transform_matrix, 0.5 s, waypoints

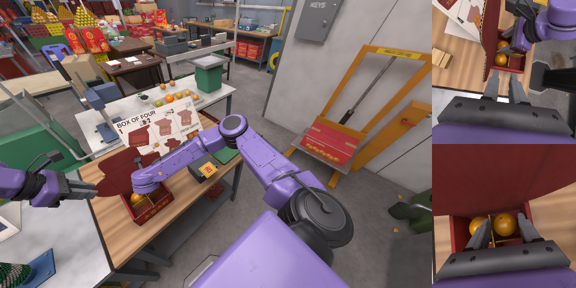R 560 -7 874, 53 5 -85, 10 -99 0, 59. L 537 141 1033, 4 -48 -88, -99 -11 1, 24. Base. Head -38 46. Camera 113 -50 1479, 54 -43 -72, -62 -79 0
right matrix: 0.842 0.101 0.530 0.560 0.087 -0.995 0.052 -0.007 0.533 0.002 -0.846 0.874; gripper: 0.059
left matrix: 0.098 -0.994 0.045 0.537 -0.870 -0.108 -0.481 0.141 0.483 0.008 -0.876 1.033; gripper: 0.024
base: 0.000 0.000 0.000
head: -0.666 0.806

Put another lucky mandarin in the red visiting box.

right matrix: 0.828 0.089 0.553 0.555 0.073 -0.996 0.051 -0.040 0.556 -0.002 -0.831 0.925
